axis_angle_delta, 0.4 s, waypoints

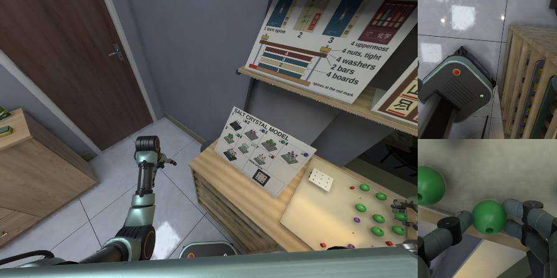R 234 -849 821, -7 -25 -97, 97 -25 0, 29, tips 0 -23 145, 12 23 147, -12 23 146. L 475 213 846, 0 0 -100, 73 -68 0, 126, tips 0 75 145, 12 -74 147, -12 -74 147. Base. Camera 131 -6 1499, 65 -3 -76, -4 -100 0

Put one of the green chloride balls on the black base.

right position: 2.6 2.1 3.9; gripper: 1.4; thumb: 0.0 0.5 -0.1; index: 0.0 -0.5 -0.1; middle: 0.0 -0.3 -0.1
left position: 0.0 0.0 0.0; rotation: -0.97 -0.25 0.04 0.1
base: 0.0 0.0 0.0
